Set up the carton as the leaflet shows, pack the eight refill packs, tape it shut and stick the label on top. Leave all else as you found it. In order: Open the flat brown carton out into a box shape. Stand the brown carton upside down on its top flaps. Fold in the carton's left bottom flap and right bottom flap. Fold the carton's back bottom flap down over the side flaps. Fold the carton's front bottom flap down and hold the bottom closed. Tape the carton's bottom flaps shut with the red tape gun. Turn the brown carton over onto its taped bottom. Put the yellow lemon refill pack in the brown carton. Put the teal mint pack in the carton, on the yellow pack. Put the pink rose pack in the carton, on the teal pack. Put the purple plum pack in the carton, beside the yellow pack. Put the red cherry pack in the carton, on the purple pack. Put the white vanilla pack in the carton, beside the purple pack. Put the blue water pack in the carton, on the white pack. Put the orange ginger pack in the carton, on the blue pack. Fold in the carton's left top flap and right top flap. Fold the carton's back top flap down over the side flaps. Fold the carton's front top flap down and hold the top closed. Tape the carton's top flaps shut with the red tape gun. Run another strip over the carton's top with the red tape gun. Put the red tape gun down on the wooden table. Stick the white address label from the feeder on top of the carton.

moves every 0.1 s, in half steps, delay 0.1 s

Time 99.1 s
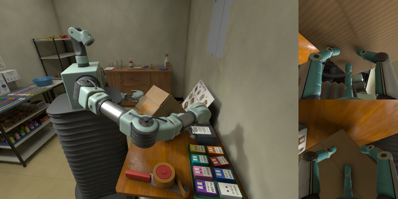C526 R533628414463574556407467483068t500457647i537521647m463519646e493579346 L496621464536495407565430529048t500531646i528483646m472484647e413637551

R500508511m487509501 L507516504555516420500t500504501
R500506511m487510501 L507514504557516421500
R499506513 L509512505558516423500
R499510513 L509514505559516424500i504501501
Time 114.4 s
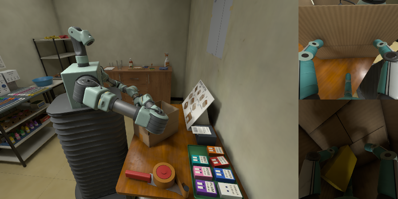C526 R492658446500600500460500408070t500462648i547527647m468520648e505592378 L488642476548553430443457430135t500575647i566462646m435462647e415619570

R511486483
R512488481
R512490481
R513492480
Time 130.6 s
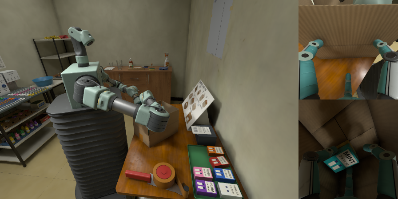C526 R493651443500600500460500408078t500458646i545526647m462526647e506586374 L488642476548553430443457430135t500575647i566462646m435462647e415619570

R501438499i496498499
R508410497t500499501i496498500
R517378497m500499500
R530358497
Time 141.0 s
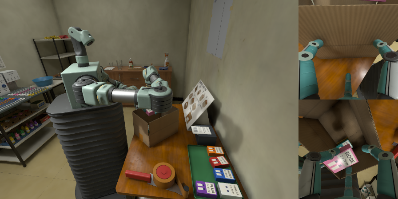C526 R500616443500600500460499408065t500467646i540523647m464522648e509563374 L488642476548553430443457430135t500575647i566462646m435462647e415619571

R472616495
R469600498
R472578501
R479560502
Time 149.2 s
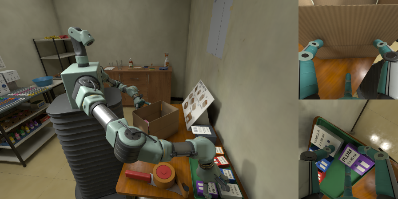C526 R565658344528596496405529513063t500454646i532517647m467517647e482582333 L488642476548553430443458429135t500575647i566462646m435462647e415619571

R493446510
R487426523499498499500
R471410549497492500500
R456400574494480503500
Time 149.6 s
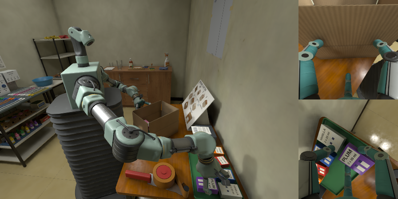C526 R565650346529596496405529513063t500454646i532517647m467517647e481579332 L488642476548553430443458429135t500575647i566462646m435462647e415619571

R443396600490460507500
R434396616485440510500
R428398627481420515500
R427400629478408515500
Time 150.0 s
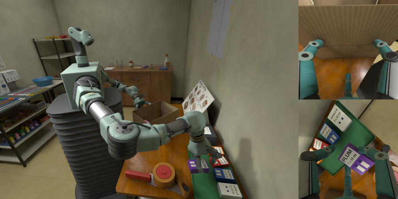C526 R556635361527596496404526491063t500454646i532517647m467517647e479572329 L488642476548553430443458429135t500575647i566462646m435462647e415619571

R426400630479400516500
R427400632479398516500e544448535
R426402633481396518500
R426406633482396516500
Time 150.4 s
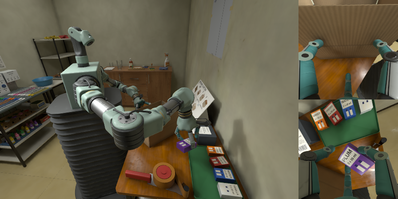C526 R545620381520598498421515441063t500454646i532517647m467517647e482566331 L488642476548553430443458429135t500575647i566462646m435462647e415619571

R423414636485394516500
R422424640487394517500
R419436643488394516500
R416450646491396516500
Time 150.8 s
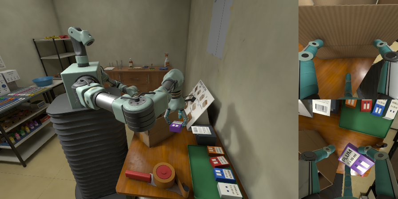C526 R532606405512599499472502404063t500454646i532517647m467517647e493555343 L488642476548553430443458429135t500575647i566462646m435462647e415619571

R415466648492396514500
R414482649495396514500
R415498650496400513500
R416510646499410513500
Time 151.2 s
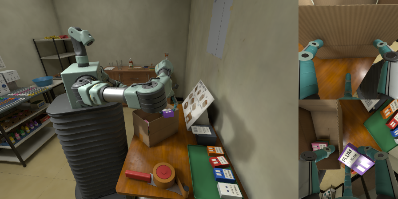C526 R520602426506600499522498402063t500454646i532517647m467517647e501550355 L488642476548553430443458429135t500575647i566462646m435462647e415619571

R426514630499430510500
R437514606500450508500
R459508568502472504500
R476504535
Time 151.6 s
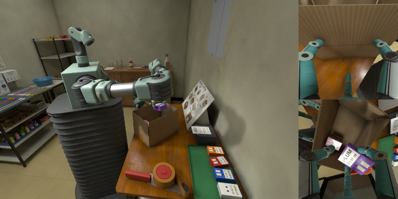C526 R509604446501600499557499418063t500454646i532517647m467517647e508549374 L488642476548553430443457430135t500575647i566462646m435462647e415619571

hold
R496498502
hold
hold
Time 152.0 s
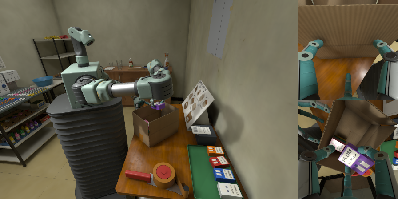C526 R507605449500600500560500420063t500454646i532517647m467517647e510550379 L488642476548553430443458430135t500575647i566462646m435462647e415619571

hold
hold
R500498497
hold
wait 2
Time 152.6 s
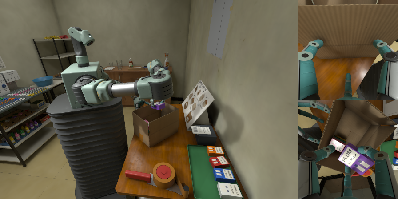C526 R507605449500600500560500420063t500454646i532517647m467517647e510550379 L488642476548553430443457430135t500575647i566462646m435462647e415619571

hold
R498528496
R500560494
R503604491
R505632491
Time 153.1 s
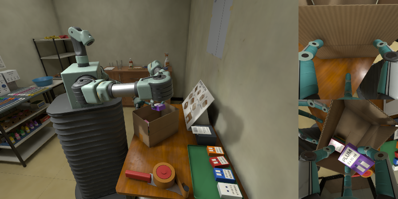C526 R508608448500600500560500420063t500454646i532517647m467517647e510552378 L488642476548553430443458430135t500575647i566462646m435462647e415619571

R503644491
R501646493
R500638494e493598502
R498630496e490594505
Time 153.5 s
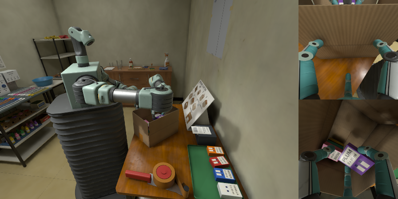C526 R509630447500600500560500420063t500454646i532517647m467517647e510565377 L488642476548553430443457430135t500575647i566462646m435462647e415619571

R497618497e489584506
R497604497
R500584494
R503564494
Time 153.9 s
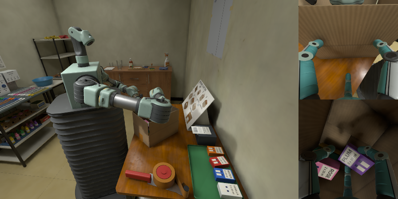C526 R509650447500600500560500420063t500454646i532517647m467517647e508579378 L488642476548553430443457430135t500575647i566462646m435462647e415619571

R505542491
R505528491
R503514491
hold
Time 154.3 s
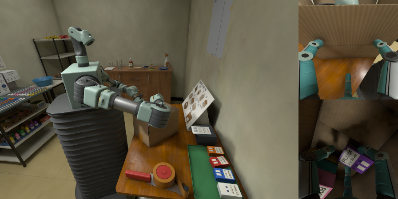C526 R510659446500600500560500420063t500454646i532517647m467517647e507584377 L488642476548553430443458430135t500575647i566462646m435462647e415619571

hold
Ri499501500m502501500
Ri498502499m503502499
Ri496502499m505503499
Ri497501500m503501500
R499496499i499499500m500499500
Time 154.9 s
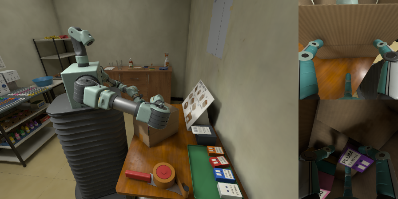C526 R510660445500600500560500420065t500454646i533518647m467519646e507585377 L488642476548553430443457430135t500575647i566462646m435462647e415619571

Rt500498500i501500500m499499500
R499494499t500497500i502501500m498500500
R499494499t500495500i503502500m497502500
R499492499i507505500m493505500
R497486500t500499500
R497476500t500503500m495504500
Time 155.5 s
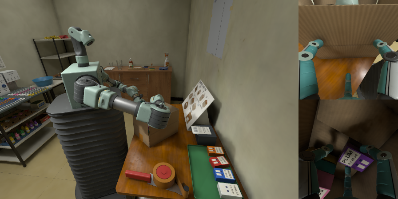C526 R510659445500600500560500420076t500449646i539521647m462521647e507584377 L488642476548553430443457430135t500575647i566462646m435462647e415619571

R497454503m498502500
R497424503i500501500
R495392506
R492362509
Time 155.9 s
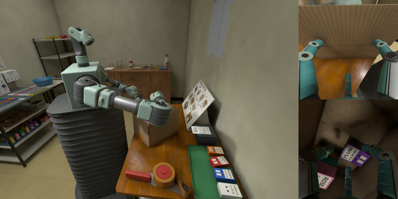C526 R510652446500600500560500420079t500452646i541523647m459523647e508581377 L488642476548553430443457430135t500575647i566462646m435462647e415619571

R492342509
R497332506
R514342491499502499500
R540362469499508499500
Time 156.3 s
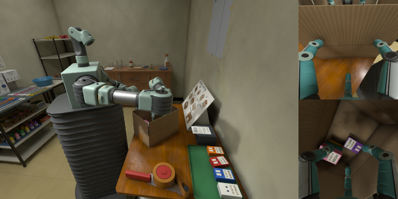C526 R509628447500600501560500420079t500452646i541524647m459523647e510566377 L488642476548553430443457430135t500575647i566462646m435462647e415619571

R571396444501522496500
R599432420503542491500
R617466404505562488500
R626490396508580483500
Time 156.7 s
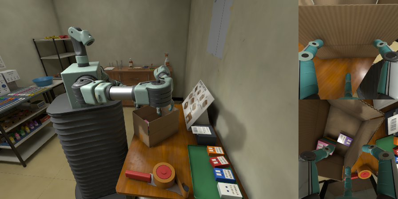C526 R520612439503600501548499413079t500452646i541524647m459523647e508554370 L488642476548553430443457430135t500575647i566462646m435462647e415619571

R629506393509592481500e472528430
R631520395513598480500
R628532395516600480500
R626542396519602479500
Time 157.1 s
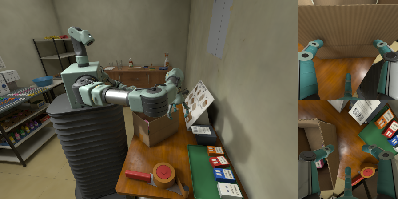C526 R541613422513599503502503400079t500452646i541524647m459523647e503556359 L488642476548553430443458429135t500575647i566462646m435462647e415619571

R625548398522600479500
R625550398525600479500
R625552398528598479500
R625552398530598479500
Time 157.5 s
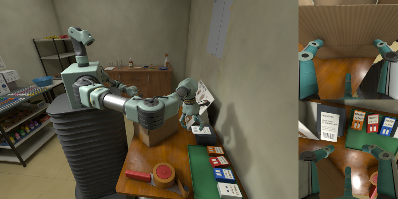C526 R564622404526596504445519419079t500452646i541524647m459523647e499567351 L488642476548553430443458429135t500575647i566462646m435462647e415619571

R625552398535596480500
R624554399537594480500
R615558408536586482500
R600568421532574483500
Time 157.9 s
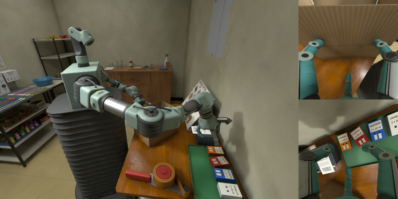C526 R582629390537593505418535456079t500452646i541524647m459523647e499573352 L488642476548553430443458429135t500575647i566462646m435462647e415619571

R574578441525556488500
R548586463517536491500
R525582482
R508570494
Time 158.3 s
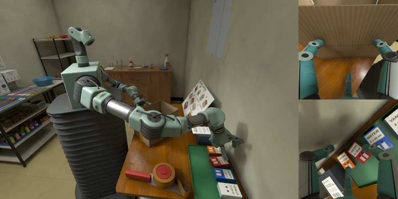C526 R595641380544590505411544487079t500452646i541524647m459523647e500581358 L488642476548553430443458429135t500575647i566462646m435462647e415619571

R500548500
R497526503
hold
hold
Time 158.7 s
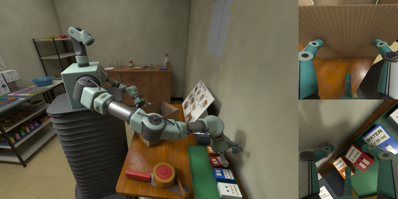C526 R596650379545589505411545489079t500452646i541524647m459523647e501587361 L488642476548553430443458429135t500575647i566462646m435462647e415619571

hold
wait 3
R494494503
hold
hold
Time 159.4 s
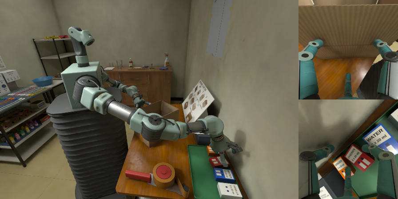C526 R596650380545589505411545489079t500452646i541524647m459523647e501587362 L488642476548553430443458429135t500575647i566462646m435462647e415619571

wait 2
R497500503t500503500i497498500m504498500
R496504504t500512498i485491497m515492497
R496510507t500503500i496498500m504498500
R496516507t500514498i483491496m516491496
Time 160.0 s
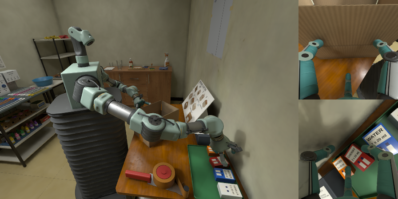C526 R595650380545589505411545489069t500456646i537521646m463521646e501587361 L488642476548553430443458429135t500575647i566462646m435462647e415619571

R497520506500498500500t500497501i505503501m494503501
R497526506t500496501
R497526503
R494526503
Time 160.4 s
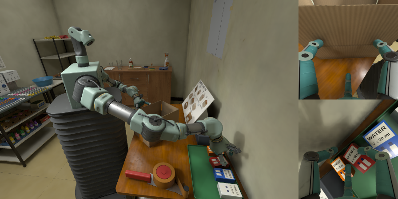C526 R595653381545589506411545488062t500460646i533519646m466519646e501589363 L488642476548553430443458429135t500575647i566462646m435462647e415619571

R496516502i502501500m499501500
Ri501501500
hold
R497500500
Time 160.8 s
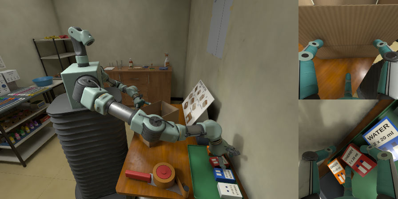C526 R595657381544589506411545488070t500457647i537521646m463521646e501590364 L488642476548553430443458429135t500575647i566462646m435462647e415619571

Rm499501500
Ri501502501
Ri490496500m510494500
Ri489495500m511494500
R497500500501500499500
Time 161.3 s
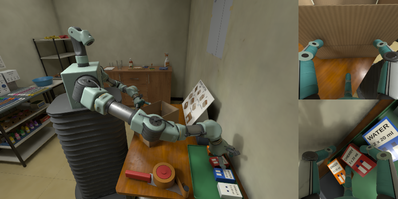C526 R595657381544589505411545488065t500457647i534519647m466519647e501590365 L488642476548553430443458430135t500575647i566462646m435462647e415619571

Ri493498500
Rm506500500
Ri493500499
Rm507500499
hold
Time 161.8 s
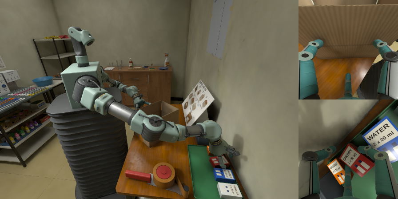C526 R595657381545589506412545488062t500457647i533517648m467517648e501591364 L488642476548553430443458430135t500575647i566462646m435462647e415619571

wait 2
R496486502
R496472502
R490446507
R478422515
R455400534496492502500
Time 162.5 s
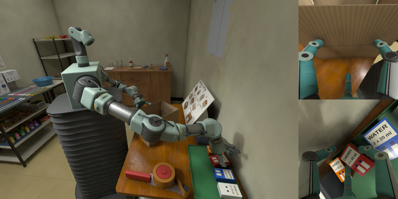C526 R595653381545589506412545488062t500457647i533518648m467517648e500589363 L488642476548553430443457429135t500575647i566462646m435462647e415619571

R430390552490480505500
R408384570479458508500
R391384582471440511500
R383384588465422514500
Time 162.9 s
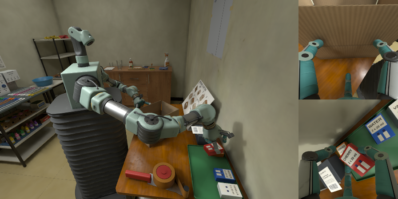C526 R585637389543590506413543475062t500457647i533518648m467518648e498581353 L488642476548553430443458429135t500575647i566462646m435462647e415619571

R380384591462410517500
R380384591463404520500
R379388592464400521500
R375396597467398521500
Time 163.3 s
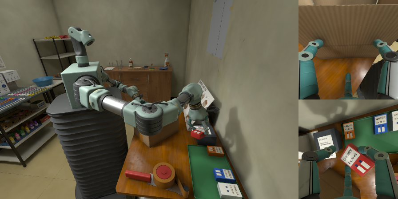C526 R567619403533594505433527431062t500457647i533518648m467518648e498569350 L488642476548553430443458430135t500575647i566462646m435462647e415619571

R371408601470396521500
R365424604472396521500
R361438609475396521500
R357458610480396522500
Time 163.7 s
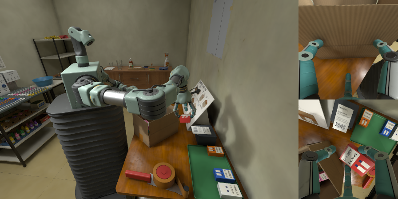C526 R546606419520598503479508403062t500457647i533518648m467518648e501556354 L488642476548553430443458430135t500575647i566462646m435462647e415619571

R354476613482396522500e533468579
R354496613487400523500
R358508609489408520500
R373514595494426519500
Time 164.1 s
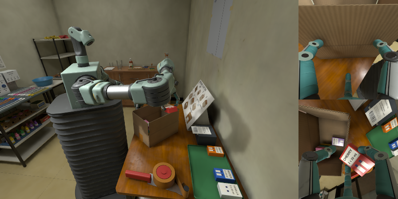C526 R521603438506600501539499408062t500457647i533518648m467518648e506549368 L488642476548553430443457430135t500575647i566462646m435462647e415619571

R394512579496446513500
R431508551
R463502525499486504500
R485500508
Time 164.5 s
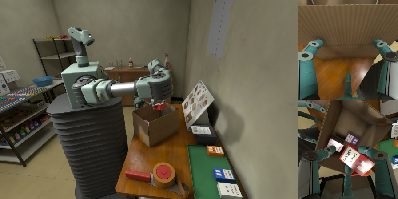C526 R508605448501600500559499419062t500457647i533518648m467518648e509549378 L488642476548553430443457430135t500575647i566462646m435462647e415619571

hold
hold
hold
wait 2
R500498497
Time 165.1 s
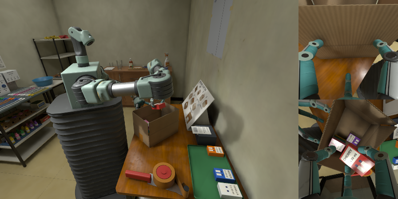C526 R507605449500600500560500420062t500457647i533518648m467518648e510549379 L488642476548553430443457430135t500575647i566462646m435462647e415619571

hold
hold
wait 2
R499526499
R499558499
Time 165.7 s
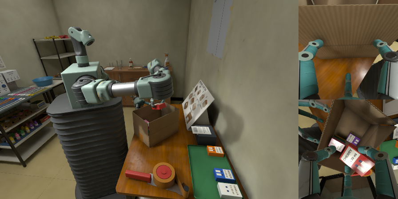C526 R507605449500600500560500420062t500457647i533518648m467518648e510550379 L488642476548553430443457430135t500575647i566462646m435462647e415619571

R500600497
R500626497
R500640497
R497640497e499598499
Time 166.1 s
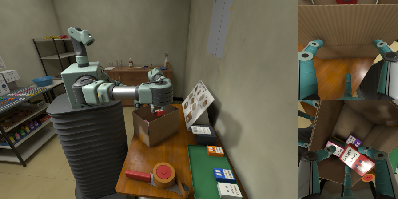C526 R508620448500600499560500420062t500457647i533518648m467518648e510557379 L488642476548553430443457430135t500575647i566462646m435462647e415619571

R497630497
R497618497
R498596496
R500576494
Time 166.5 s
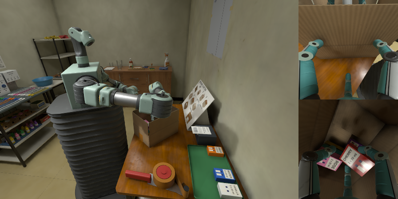C526 R508641448500600499560500420062t500457647i533518648m467518648e510572379 L488642476548553430443457430135t500575647i566462646m435462647e415619571

R504556490
R507540487
R508528486
R508520486
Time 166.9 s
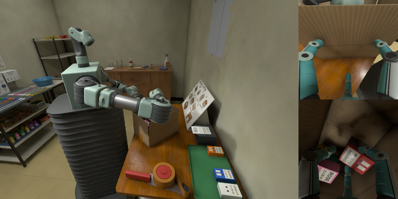C526 R509651447500600500560500420062t500457647i533518648m467518648e509579378 L488642476548553430443458430135t500575647i566462646m435462647e415619571

hold
R503504494
hold
hold
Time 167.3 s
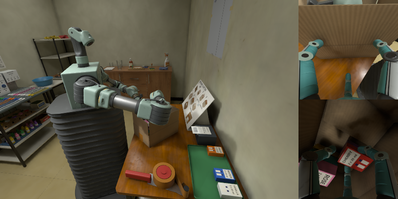C526 R510652446500600500560500420062t500457647i533517647m467516647e508580377 L488642476548553430443458430135t500575647i566462646m435462647e415619571

Ri495500499m505500499
R500500497i498500500m502500500
R499498499t500499500i501501500m500501500
R499496499t500497500i502502500m498502500
R499492499t500496500i503502500m497502500
R499488499t500495500i504503500m497503500
R497476500t500496500i508506500m493506500
